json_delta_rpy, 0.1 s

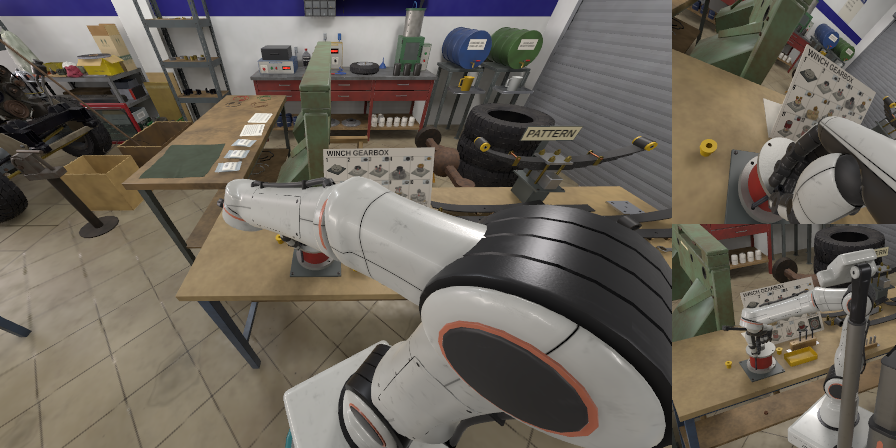R 492 20 130, 3 -3 -100, 58 -81 4, 3, tips 21 52 176, 34 77 178, 9 76 178, -14 61 79, -31 59 72. Base. Camera 15 122 650, 66 -31 -68, -42 -91 0

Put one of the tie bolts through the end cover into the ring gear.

{"arm": {"grip": 0.05, "thumb": {"thumb_x": -0.3, "thumb_y": -1.7, "thumb_z": 0.4}, "index": {"index_x": 0.2, "index_y": 1.1, "index_z": 0.1}, "middle": {"middle_x": 0.0, "middle_y": 1.2, "middle_z": 0.1}}}
